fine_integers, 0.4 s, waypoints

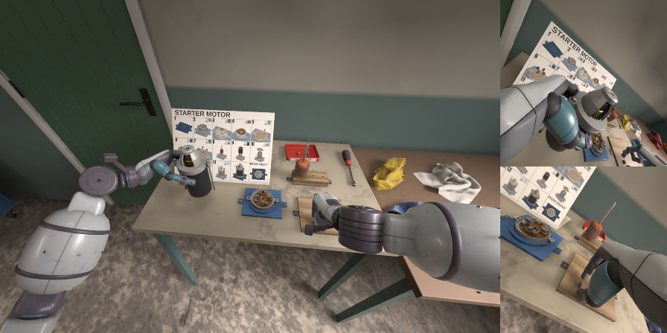R 561 -188 39, 10 -2 -99, 99 0 10, 13, tips 21 35 153, 23 82 155, 9 54 93. L 628 234 180, 3 -95 -30, -100 -5 8, 77, tips 13 -11 153, 32 -106 155, 8 -110 155. Base. Camera 208 8 610, 72 7 -69, 9 -100 0
56141,-18756,3929,21640,21572,900,1312,2121,3459,15320,2303,8176,15490,881,5446,9297,62814,23411,17984,14962,-13406,10150,7668,1253,-1088,15281,3218,-10638,15468,786,-10955,15507,0,0,0

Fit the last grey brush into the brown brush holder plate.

56053,-18864,3729,21539,21665,910,449,2121,3959,15320,2409,7492,15499,880,5443,9304,62620,23448,18376,14918,-13429,10214,6220,2457,-5694,14443,3148,-8241,15256,807,-8352,15015,-2,-38,4
